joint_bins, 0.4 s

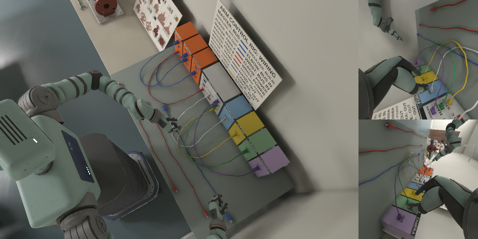R joints 6 54 3 93 121 -68 -101, 467 -390 997, 77 7 -63, -7 100 3, 17, tips 13 19 105, 13 60 105, 5 36 62. L joints 38 33 -51 113 39 -58 -17, 462 4 997, 77 -1 -64, 1 100 0, 16, tips 13 -19 105, 13 -59 105, 5 -37 62. Torso joints 346. Base. Camera 302 -293 2058, 16 28 -95, 88 -48 1

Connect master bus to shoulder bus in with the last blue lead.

121 129 133 134 130 129 127 53 128 128 128 128 128 128 128 128 128 126 127 129 135 125 122 132 50 128 128 128 128 128 128 128 128 128 128 124 127 128
